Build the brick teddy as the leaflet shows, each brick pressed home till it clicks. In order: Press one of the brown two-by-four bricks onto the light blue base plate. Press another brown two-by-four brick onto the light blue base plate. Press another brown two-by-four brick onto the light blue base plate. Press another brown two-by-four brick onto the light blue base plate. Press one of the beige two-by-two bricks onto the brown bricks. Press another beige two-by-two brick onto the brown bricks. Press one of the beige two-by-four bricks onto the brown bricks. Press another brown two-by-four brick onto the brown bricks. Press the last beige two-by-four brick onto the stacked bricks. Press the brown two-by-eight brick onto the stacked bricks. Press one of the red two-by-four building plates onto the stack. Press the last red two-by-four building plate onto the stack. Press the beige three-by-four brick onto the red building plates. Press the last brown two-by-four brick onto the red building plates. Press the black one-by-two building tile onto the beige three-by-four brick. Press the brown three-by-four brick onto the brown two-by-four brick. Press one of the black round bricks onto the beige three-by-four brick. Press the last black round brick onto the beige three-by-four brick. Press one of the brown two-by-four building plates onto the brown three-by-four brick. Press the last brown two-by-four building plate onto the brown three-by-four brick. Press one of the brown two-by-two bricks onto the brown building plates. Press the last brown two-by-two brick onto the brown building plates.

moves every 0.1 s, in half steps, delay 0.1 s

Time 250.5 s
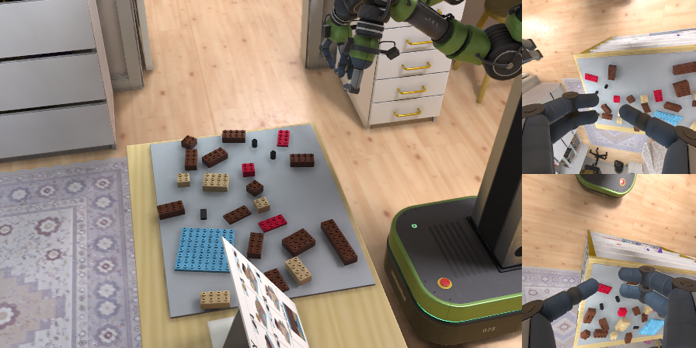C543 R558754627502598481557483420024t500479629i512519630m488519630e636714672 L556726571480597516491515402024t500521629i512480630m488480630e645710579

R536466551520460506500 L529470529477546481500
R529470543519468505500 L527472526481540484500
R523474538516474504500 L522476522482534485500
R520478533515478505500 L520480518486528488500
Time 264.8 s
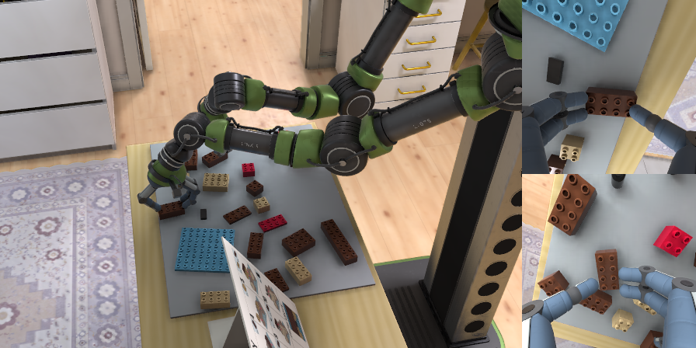C543 R475788581500600501564500424024t500479630i512520630m488520630e564757598 L451794533500600500406500467049t500533630i512467633m488467633e552733521

L514450485500484500500
L533434459500452500500t500489496i500508497m500508497
L557436428500418500500
L576446405500392500500t500488496i500509497m500509497
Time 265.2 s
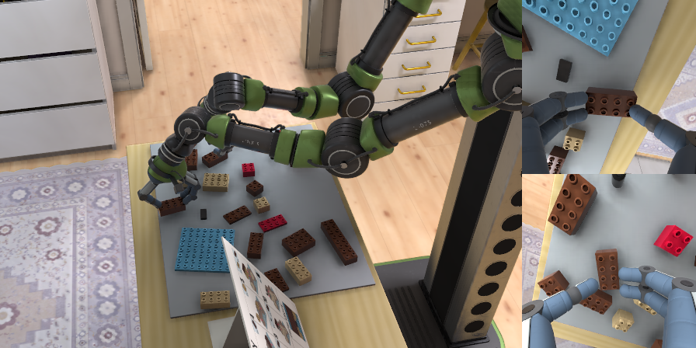C543 R475788581500600501564500424024t500479630i512520630m488520630e564757598 L453786529500600500411500454049t500533630i512467632m488467633e555736519

L585464393499378498500
L588480386499372498500t500487495i500511497m500511497
L580502396499382498500
L564524417497404499500
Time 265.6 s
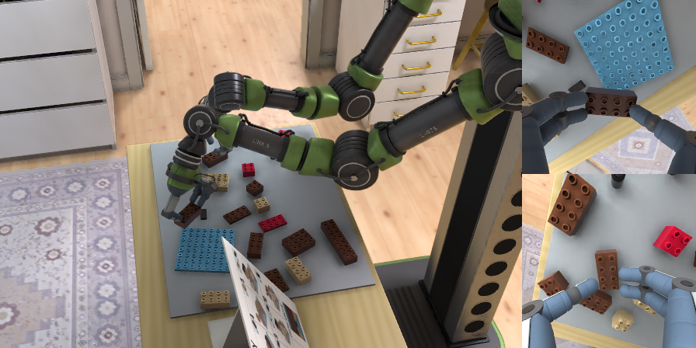C543 R475788581500600501564500424024t500479630i512520630m488520630e564757598 L467781512499600501460501409049t500533630i512467632m488467632e559741515

L546540444499436498500
L525546468499464498500
L513536487
L505520497499496498500
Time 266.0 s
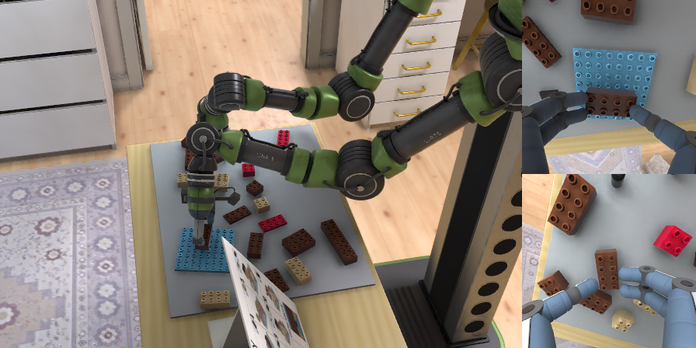C543 R475788581500600501564500424024t500479630i512520630m488520630e564757598 L474787503499600501495500400049t500533630i512467632m488467632e560743512

hold
hold
hold
R502512499 L502506499
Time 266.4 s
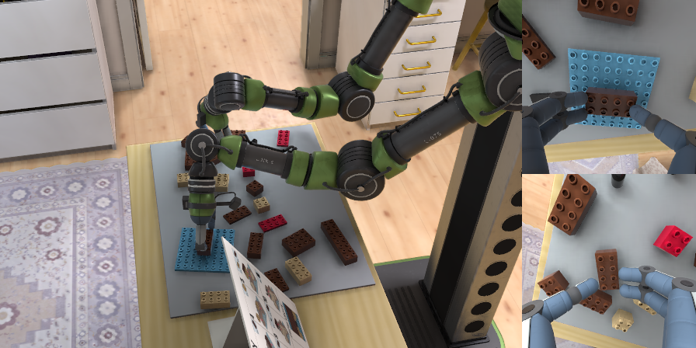C543 R475788581500600501564500424024t500479630i512520630m488520630e564757598 L474789503500600500496500400049t500533630i512467632m488467632e560742512

R500526500 L502512499
R500532500 L502516499
R500530500 L502514499
R502520499 L503514501
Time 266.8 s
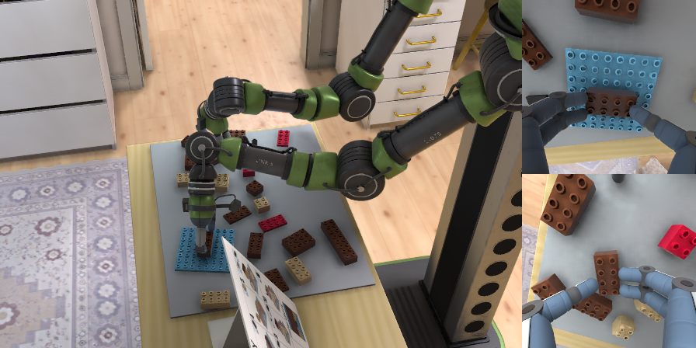C543 R475792581500600501565500424024t500479630i512520630m488520630e565758599 L474791503500600500496500400049t500533630i512467632m488467632e560743512

R502512499t500504500i500496500m500496500 L503514501
R502506499t500505500i500495500m500495500 L503522501503500501500
Rt500505500i500495500m500495500 L503530501504500500500
Rt500501500i500495500m500499500 L503534498506500499500
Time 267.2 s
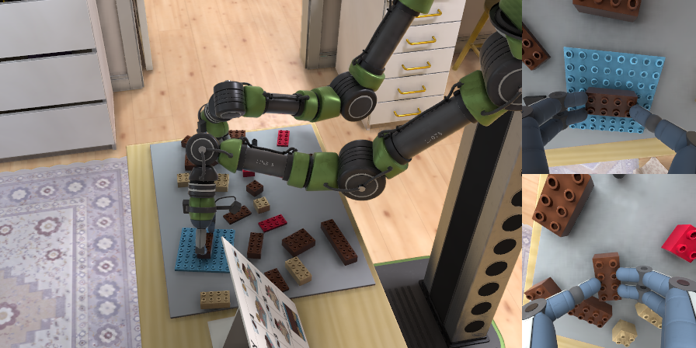C543 R475794581500600501564501424018t500482630i512516631m488517631e565758599 L474792503499600501495501400050t500534630i512467632m488467632e560742512

Rt500504497i500497498m500498498 L503540498508500498500t500485495
Rt500505497 L503536498511500498500
Rt500506497i500496498m500497499 L503534498511500498500
Rm500497499 L503534501501500497500
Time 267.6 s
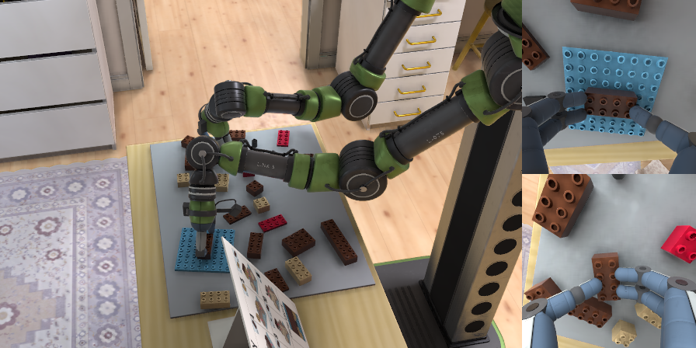C543 R475794581500600501565501424015t500483629i512516631m488516630e565758599 L474793503499600505495504400050t500532627i512465632m488465632e560742510

Rt500505498i500496498m500496499 L503534505489500497500
Ri500495498 L503534505478500499500
Rt500506497 L503532505476500498500
Ri500494497m500495498 L504524502
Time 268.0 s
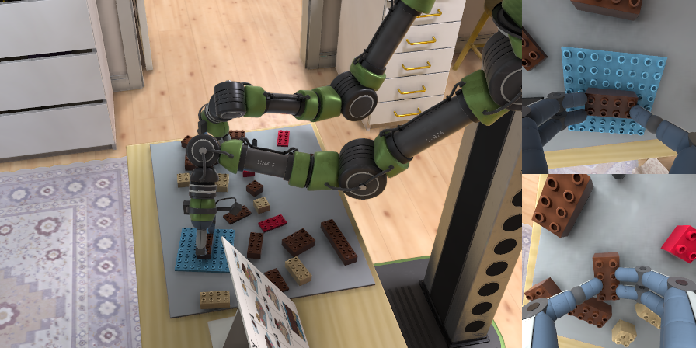C543 R475794581500600501565501424015t500484629i512516631m488515630e564758599 L474793503499600496496496400050t500534629i512467629m488467630e560742513

L503514498496502498500
Rt500507497i500493497 L504506495508502498500
Rt500508496m500494497 L504500495513502499500
Ri500492496 L502500496511502498500
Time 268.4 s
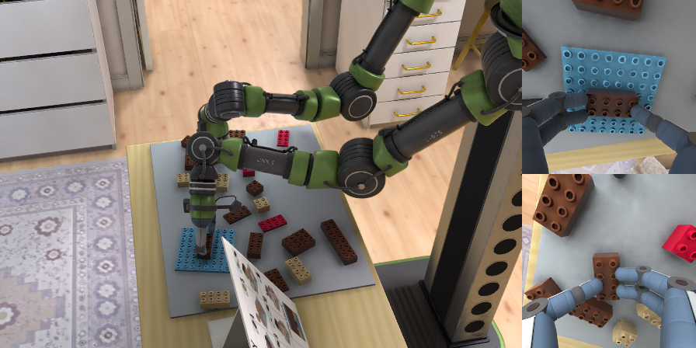C543 R475794581500600501564501424015t500484629i512516631m488515630e564758599 L474793503499600498495498400050t500534630i512467631m488467631e560743512

Rt500509495m500493497
Lt500486495i500512497m500512497
Rt500510495i500491496
Rt500510494i500491495m500492496
hold
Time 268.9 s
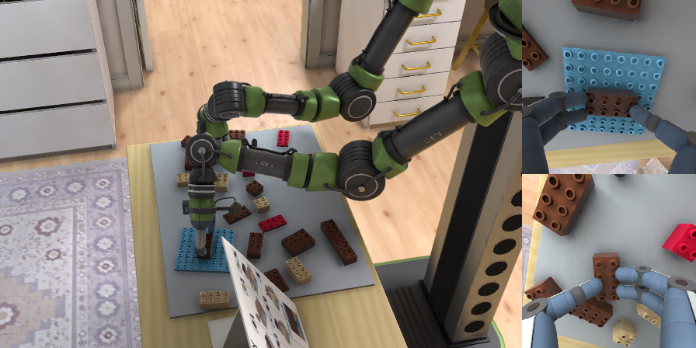C543 R475794581500600501564501424015t500484629i512516631m488515630e565758599 L473793503500600500495500400050t500534630i512467632m488467632e560743512

Rt500511494i500490495m500491496 Lt500493498i500506498m500506498
L504502500t500499500i500501500m500501500
Lt500502502i500498502m500498502
L504500500t500503504i500497504m500497504
L504490500
L504472500i500500501m500500501
R503490501 L511446495
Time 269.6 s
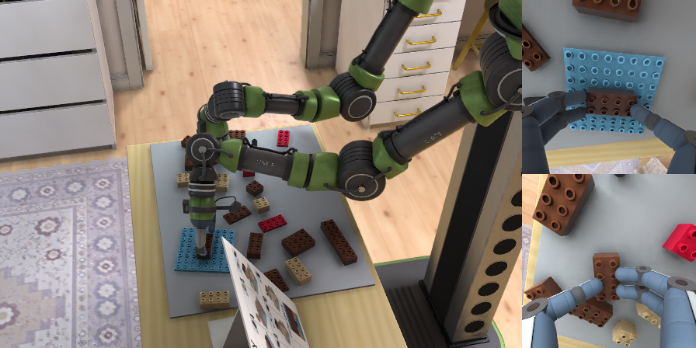C543 R475794581500600501564501424015t500484629i512516631m488515630e565758599 L474791503500600500495500400055t500536633i512464635m488464636e561743512

R503472501 L522412489500504500500t500501501
R503448486500496500500 L546398479500510500500t500491496i500508495m500508495
R506428464500488500500 L573398465500518500500t500488496i500512496m500512496
R510428428500478500500 L598412453500524500500t500489497i500511497m500511497
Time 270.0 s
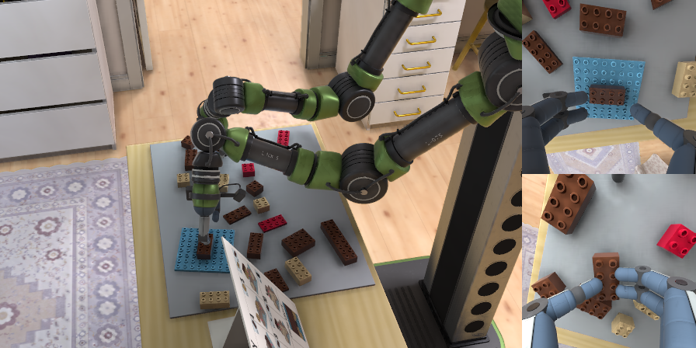C543 R475787579500600501566500425015t500484629i512516631m488515630e564757598 L479776500500600500490500401041t500529631i512471632m488471632e564746511

R514442396500468500500 L613430443500528500500t500493499
R517460373500460500500 L623448440499532498500t500495499i500506499m500506499
R519474362500456500500 L628462437499532498500t500496498i500503499m500503499
R517480359499454498500 L629476436499534498500t500498500i500503500m500503500
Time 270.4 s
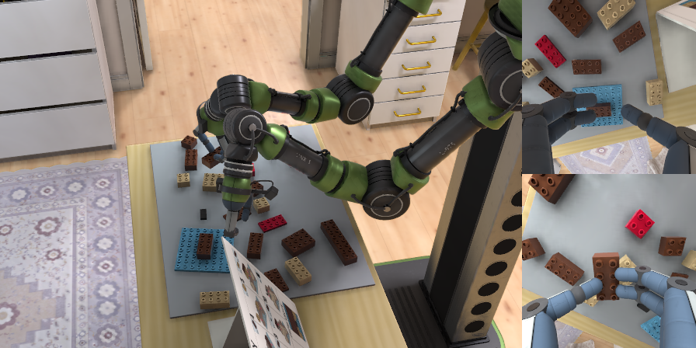C543 R477779560500600501580501440015t500484629i512516631m488515630e562755590 L498766491499600500473500404026t500522629i512479630m488479631e577755506

R517484359497454499500 L629488436499532498500t500497499i500502499m500502499
R517486359498454501500 L621498441499530498500t500500501i500500501m500500501
R519490358498456501500 L607508449499528498500i500500501m500500501
R519494358498456501500 L584514461500522500500i500500501m500500501
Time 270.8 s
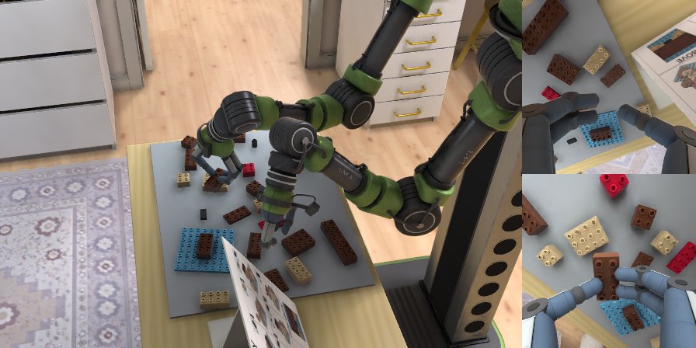C543 R480777537500600501593500463015t500484629i512516631m488515630e560750581 L518765480499600500456500410024t500521630i512480631m488480631e594762503

R518498356498454501500 L559520474500516500500m500500499
R517502359498454501500 L536520485i500500499m500500499
R517510361498456501500
R517526385497462499500
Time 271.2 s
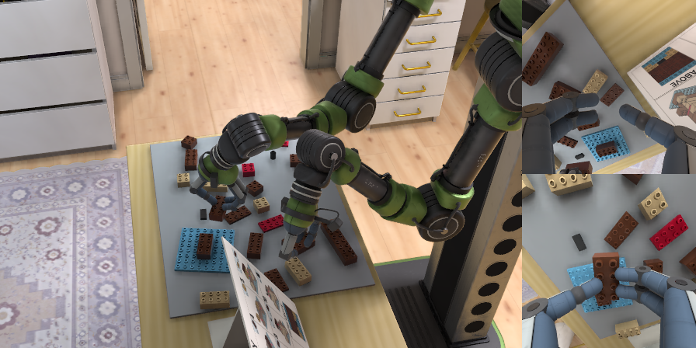C543 R483778512500600501599500488015t500484629i512516631m488515630e559744570 L526768477499600500450500413024t500521630i512480631m488480630e603765502

R512548420497474499500
R507560458
R503556486498494501500
R502540499
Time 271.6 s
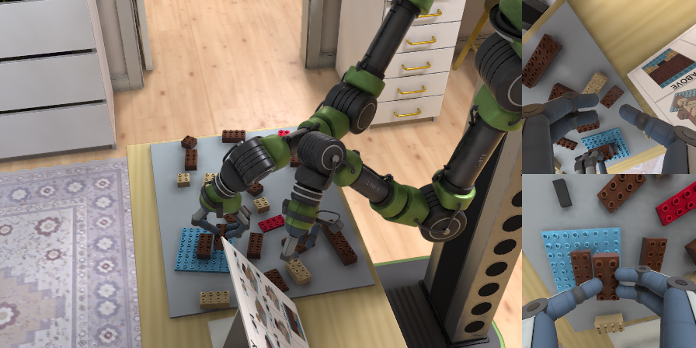C543 R484786502500600500600500500015t500484629i512516631m488515630e559742566 L526769476500600500450500413024t500521630i512480630m488480630e603765502

R502522503
hold
hold
hold
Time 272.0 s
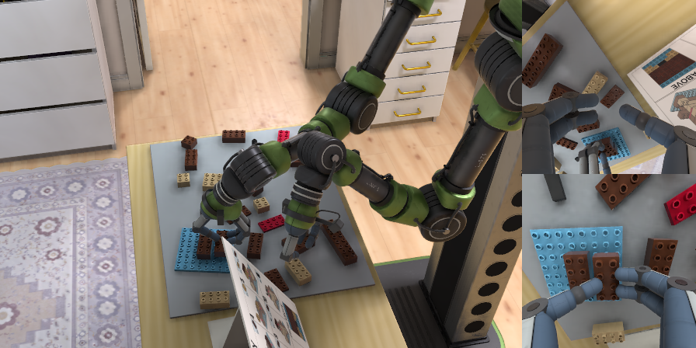C543 R484789502500600500600500501015t500484629i512516631m488515630e560742566 L526768477500600500450500413024t500521630i512480630m488480630e603765502

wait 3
R500498504
hold
L502498503
hold
hold
R495500503
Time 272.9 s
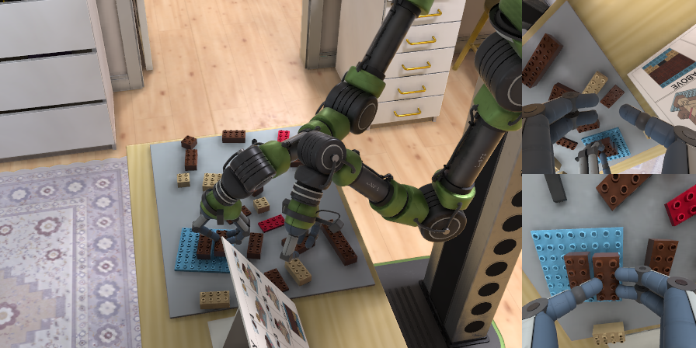C543 R484789502500600500600500501015t500484629i512516631m488515630e560742566 L526768477500600500450500413024t500521630i512480630m488480630e603765502

R490502503499502503500
R490502503
R492502502
R497504502
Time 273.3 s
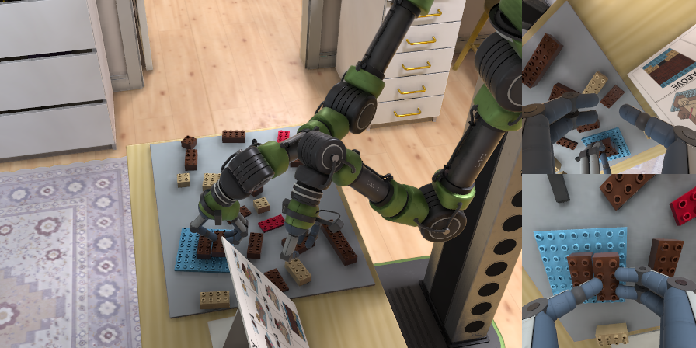C543 R482790502499600500600501500015t500484629i512516631m488515630e559742566 L526768477500600500450500413024t500521630i512480630m488480630e603765502

R499504503
R501506502
R502506503
R501510502
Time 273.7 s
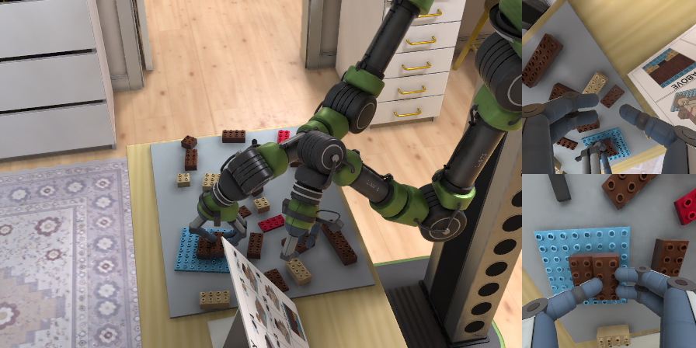C543 R482791502499600500600501500015t500484629i512516631m488515630e559742566 L526768477500600500450500413024t500521630i512480630m488480630e603765502

R501514502
R501520502501500495500
R501528502500500488500
R499534503501500483500
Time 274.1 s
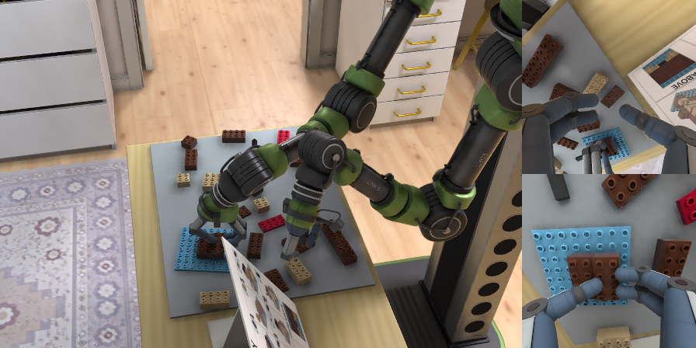C543 R482792502500600500600500500015t500484629i512516630m488515630e558740566 L527768477499600500450500413024t500521630i512480630m488480630e603765502

R499538503501500478500
R499534503500500469500
R501534502501500467500
R504532502501500486500
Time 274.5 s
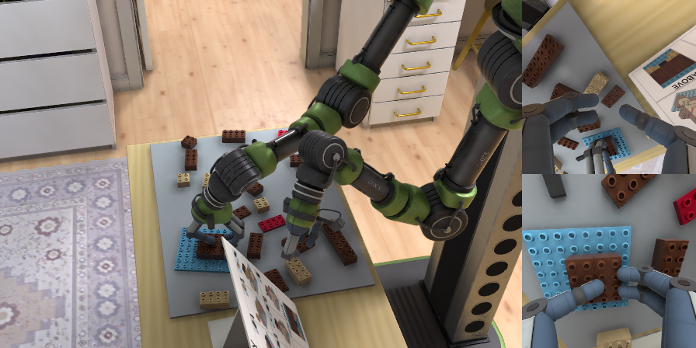C543 R481793502514599500599486500015t500486625i512519631m488518630e551734563 L527768477499600500450500413024t500521630i512480630m488480630e603765502

R508530502502500511500
R511530503503500531500
R511528503501500537500
R511520503500498528500
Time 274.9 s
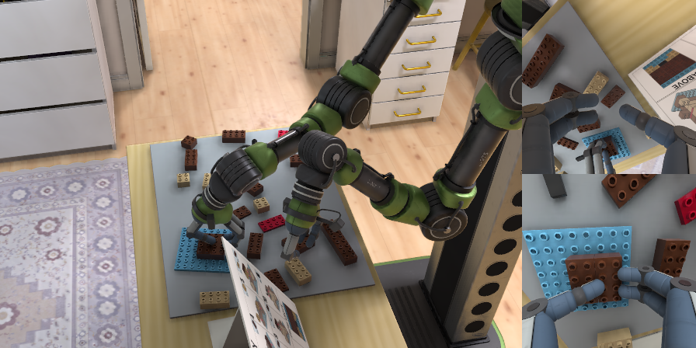C543 R482793502502600500600498500015t500486626i512518630m488517629e556739565 L527768477499600500450500413024t500521630i512480630m488480630e603765502

R508512502501498513500
R505506504503500501500
R504500502501500495500
hold
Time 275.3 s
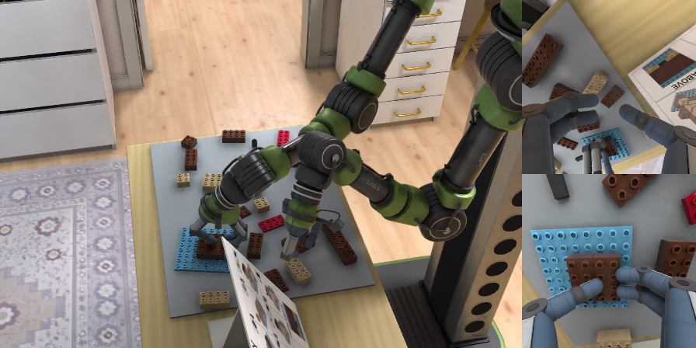C543 R482793502497600500600503500015t500484628i512516630m488516629e559742566 L526769477500600500450500413024t500521630i512480630m488480630e603765502

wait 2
R504500502t500509495i500492496m500493497
Rt500503498i500497499m500498499
R502498503t500499500i500501500m500501500
R502494503t500498500i500503500m500503500
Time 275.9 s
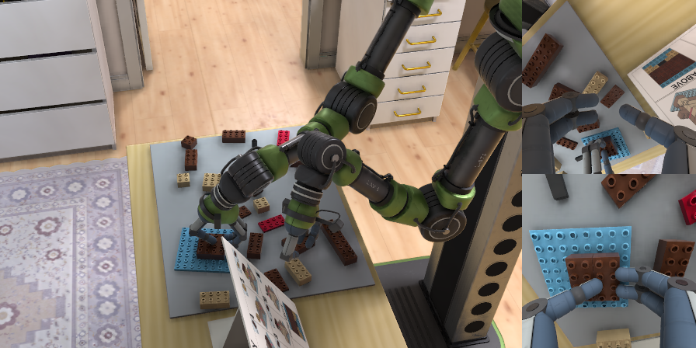C543 R482792502498600500600502500015t500483628i512516631m488515630e559742566 L526768477500600500450500413024t500521630i512480630m488480630e603765502

R502478503492500507500t500497500i500504500m500504500
R503460505484502512500m500503500 L502498503501498502500
R511446519462518514500 L501488506506490513500
R521444534441538510500t500499501m500501501 L502480511512478528500
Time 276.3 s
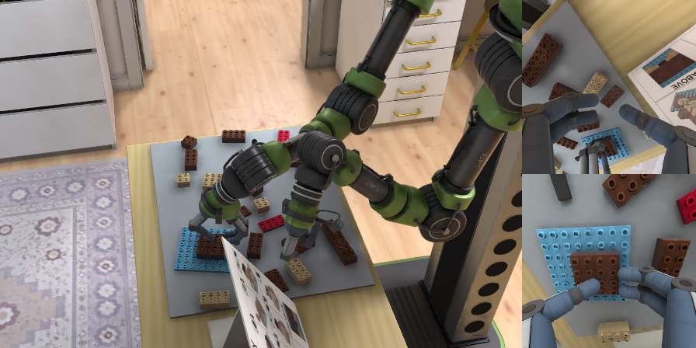C543 R482787502493599492600506497021t500481628i512519631m488519630e562746570 L526768477498600501452500412024t500521630i512480630m488480630e604765502

R532454553422560498500t500499501 L501474518526460547500
R541466564412574486500t500499501 L500474528542442561500
R545478571409582473500m500501500 L500478535558428568500
R546486573409586466500 L498482539567420569500
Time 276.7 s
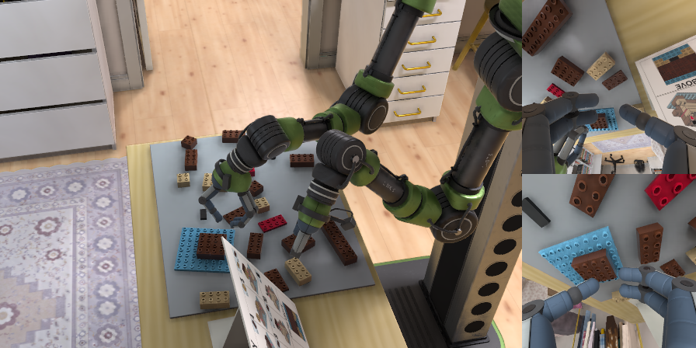C543 R488781511486586451591491459023t500480629i512520631m488519631e573758587 L525764481465593515478508403024t500521630i512480630m488480630e613766503

R546490573411588461500 L495486543577414566500
R549492573415590456500 L493488546583414560500
R552494574419592451500 L492488549589414551500
R552494574421594447500 L492490552595416545500
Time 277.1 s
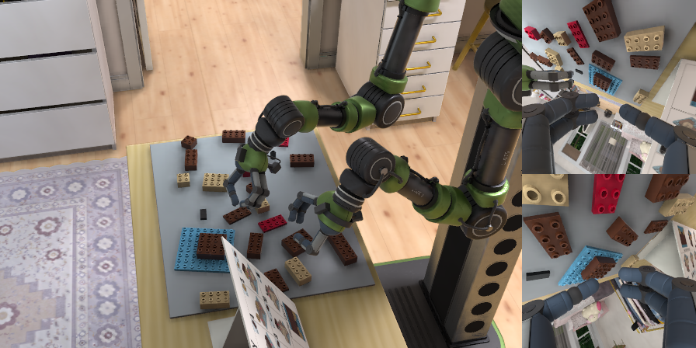C543 R495779522471559425555446436023t500480629i512520631m488520631e587765602 L523762489426563525514550414024t500521630i512480630m488480630e630767507

R552496574425594445500 L488492554598416539500
R552496574428594443500 L488494557601418532500
R553494573432596438500 L487494559606420525500
R553494573436596436500 L486494562609424518500
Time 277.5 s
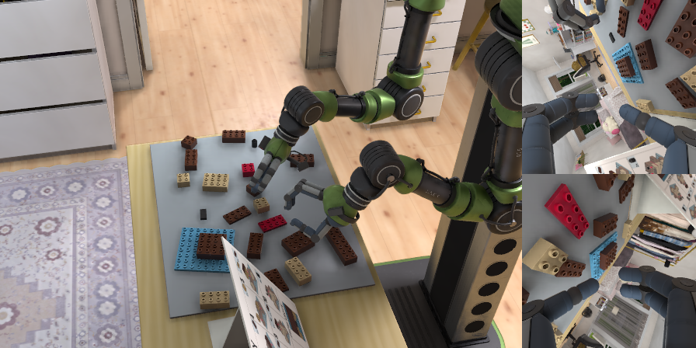C543 R503778534445540427499412452023t500480629i512520631m488520631e601767613 L520759498407535512529590467024t500521630i512480630m488480630e642765508

R553494573438596432500 L484494563612426512500
R553496573442596432500 L484494566613428504500
R554496575446598430500 L481494570615430496500
R554496575449598428500 L481492572615432489500
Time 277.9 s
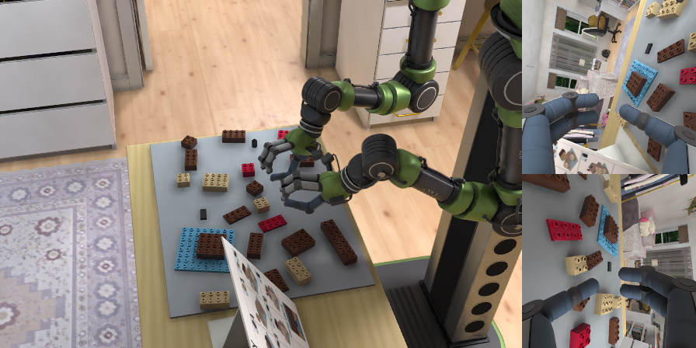C543 R512777547426545450449414499023t500480629i512520631m488520631e611766620 L517758508405529491523589539024t500521630i512480630m488480630e643765505

R552496574453600426500 L477494575617436481500
R552496574454600425500 L477494577617438476500
R549498573459600424500 L474494581616440467500
R549498573462600422500 L472494589614444461500
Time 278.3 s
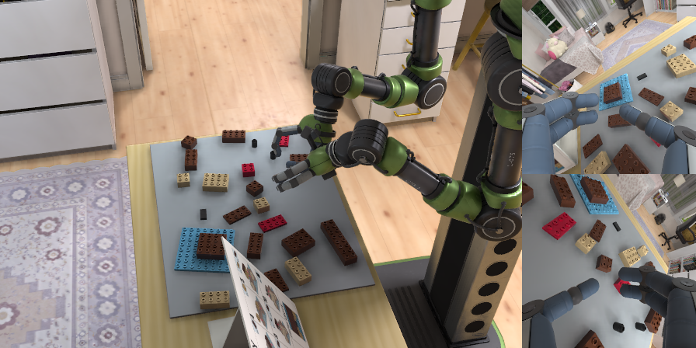C543 R520777560429567478434448554023t500480629i512520631m488520631e616766622 L513758521415550483506542591024t500521630i512480630m488480630e632767504

R546500573466600420500 L468494599611450452500
R545502571469600418500 L464496611605458446500
R541506568474600418500 L461500622586472448500
R538512563477594420500 L459502630562488456500
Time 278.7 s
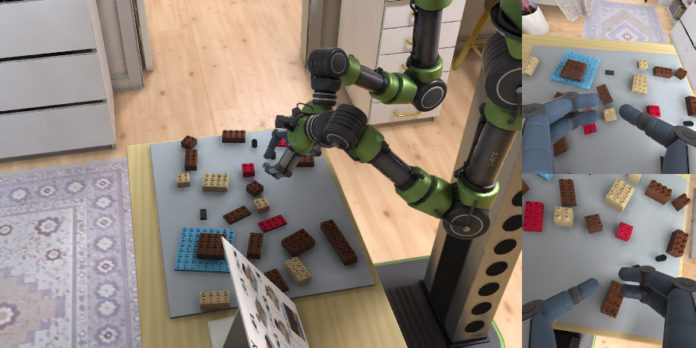C543 R528778572460591496462487592023t500480629i512520631m488520631e614766618 L507758538436577501484485598024t500521630i512480630m488480630e615767507

R530526550485576429500 L460508634535504469500
R522540536493554441500 L460510634516516481500
R512546521498532459500 L462514635503522486500
R506542510501514474500 L461518633497524488500
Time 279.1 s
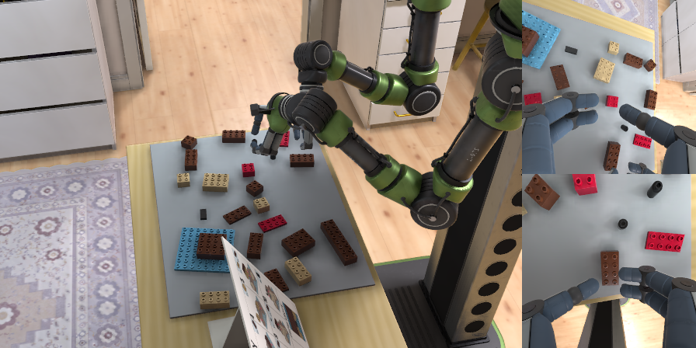C543 R532784579494600499496501600023t500480629i512520631m488520631e610767616 L500760561449585516485473595024t500521630i512480630m488480630e600764513

R504528502 L460522634495524484500
R503514501501500495500 L459528633494522483500
L460536632492520479500
L463546628487520475500
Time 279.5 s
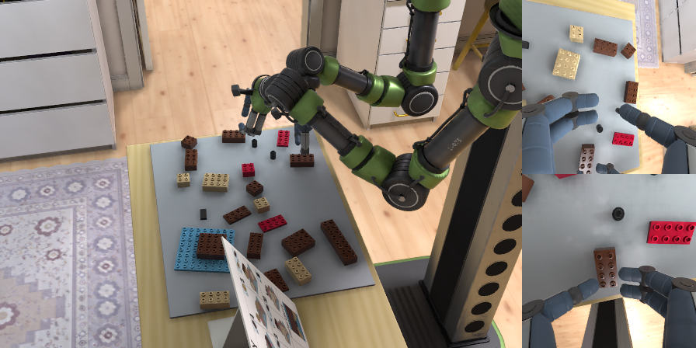C543 R533787580500600500498500600023t500480629i512520631m488520631e609767615 L493765584460590519495478597024t500521630i512480630m488480630e586757523

L464560618483518468500
L467574604480514463500
L476584573479510461500
L485584542479506461500
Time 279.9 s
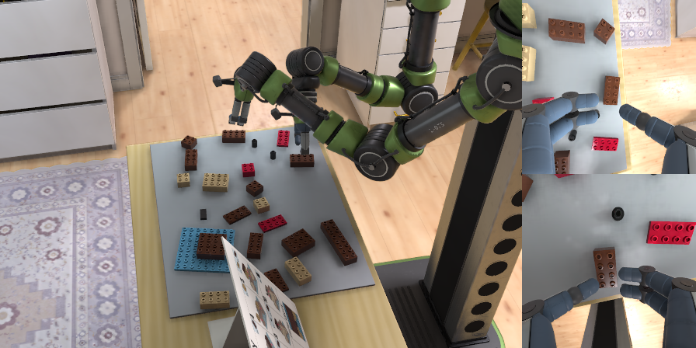C543 R533787580500600500498500600023t500480629i512520631m488520631e609767615 L487777602481597511500489599024t500521630i512480630m488480630e571745536

L494572518481502465500
L498552504482500471500
L502528499489500481500
L502512496
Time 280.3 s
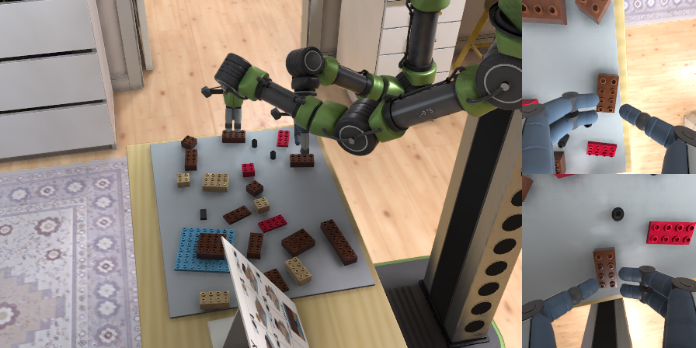C543 R533787580500600500498500600023t500480629i512520631m488520631e610767615 L487787604499600501500499600024t500521630i512480630m488480630e562734542

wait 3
L502498499
hold
R502498496
R503500493
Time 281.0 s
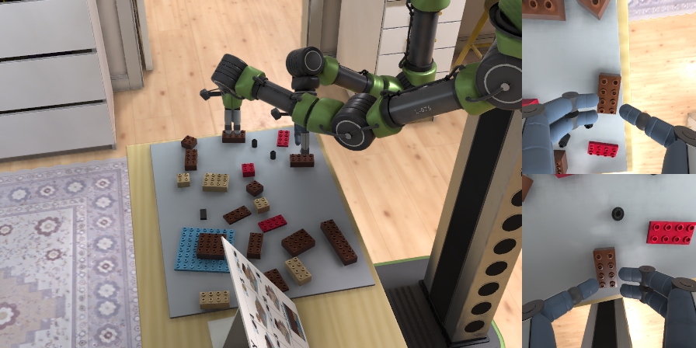C543 R533787580500600500498500600023t500480629i512520631m488520631e610767615 L487788604500600500500500600024t500521630i512480630m488480630e561734542

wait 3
R502498499
hold
hold
L502506496
L501514495
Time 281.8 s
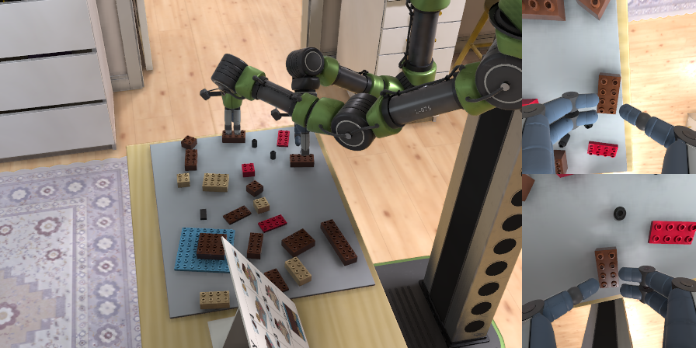C543 R533787579500600500498500600023t500480629i512520631m488520631e609767615 L487788604500600500500500600024t500521630i512480630m488480630e561734542

L500522493
L500524493
L501522495
L502518496500500500500
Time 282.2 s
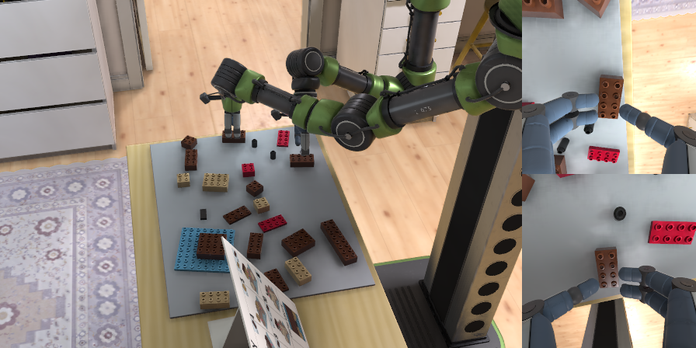C543 R533787579500600500498500600023t500480629i512520631m488520631e609767615 L487791603500600500500500600024t500521630i512480630m488480630e561734542

L503514498
hold
hold
L502500499
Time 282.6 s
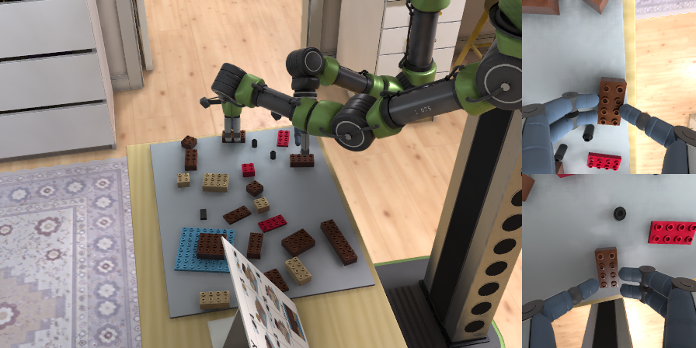C543 R533787579500600500498500600023t500480629i512520631m488520631e609767615 L487794603500600500500500600024t500521630i512480630m488480630e561734542

Lt500496499i500503500m500503500
Lt500494499i500505500m500505500
hold
Lt500498500i500505500m500505500
Lt500496498i500502499m500503499
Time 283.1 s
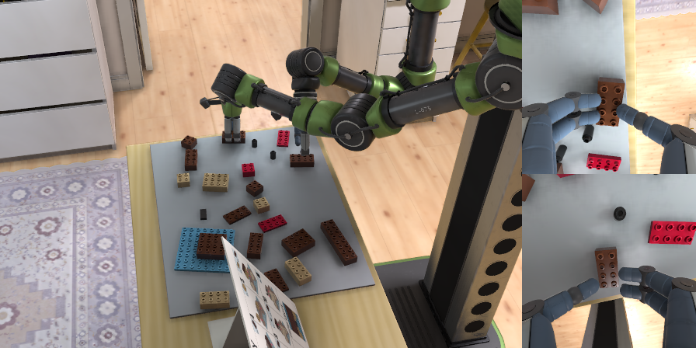C543 R533787579500600500498500600023t500480629i512520631m488520631e609767615 L486794603500600500500500600017t500517630i512483631m488483631e561734542

Lt500496498i500503499m500503499
Lt500495497i500503498m500503498
Li500504498m500504498
Lt500494497
hold
Lt500493497i500505498m500505498
hold
Lt500492496i500506497m500506497
hold
Lt500491495i500507497m500507497
hold
Lt500490494i500508496m500508496
L504500495
L503500493
Lt500488493i500509495m500509495
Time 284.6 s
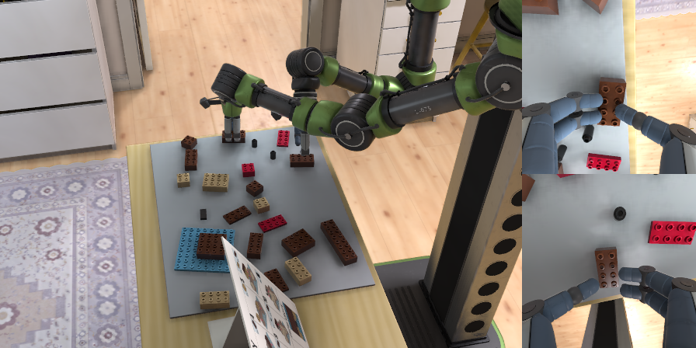C543 R533787579500600500498500600023t500480629i512520631m488520631e609767615 L487794603500600500500500600015t500516629i512484631m488484631e561734541

hold
hold
L503482498
L502464492
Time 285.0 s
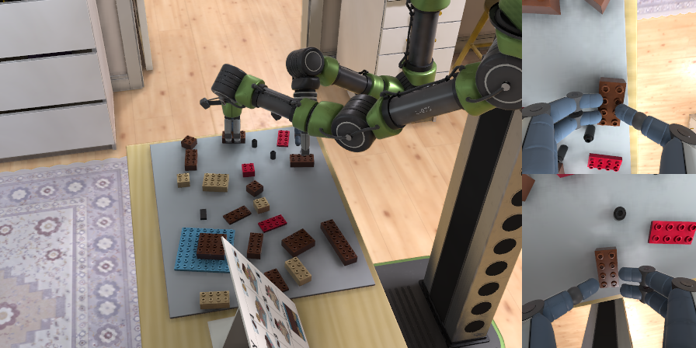C543 R533787579500600500498500600023t500480629i512520631m488520631e609767615 L487794602500600500500500600015t500516629i512484631m488484631e561734541

L497450464
L493450430
L488458395500502500500
L483466375
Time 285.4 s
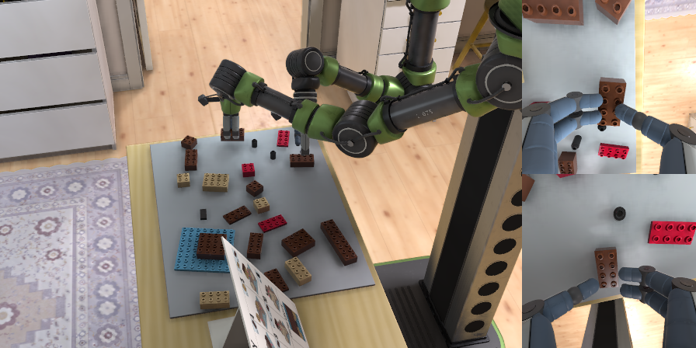C543 R533787579500600500498500600023t500480629i512520631m488520631e609767615 L485786593500600500500500600015t500516629i512484630m488484631e562738536

L482476366
L481482364499502498500
L481484364
L482488361
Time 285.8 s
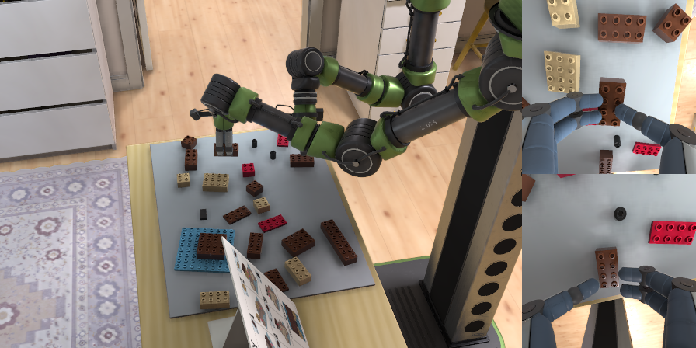C543 R533787579500600500498500600023t500480629i512520631m488520631e609767615 L482783571500600500501500600015t500516629i512484630m488484631e562742526

L482488361500502500500
L482490361
L483490363498502501500
L483492363
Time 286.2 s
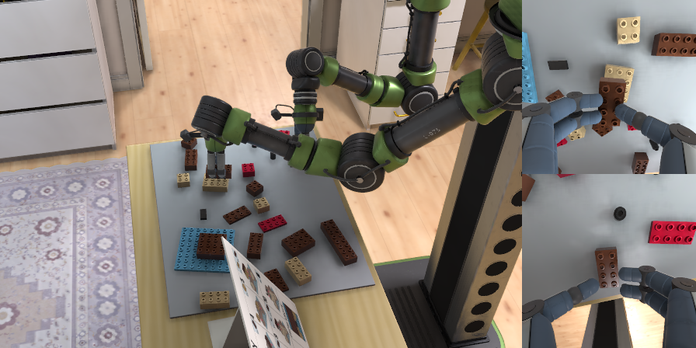C543 R533787579500600500498500600023t500480629i512520631m488520631e609767615 L478781548500600501502499600015t500516629i512484630m488484631e561743516

L483494363498504501500
L482496361
L482496361
L481496364499502498500
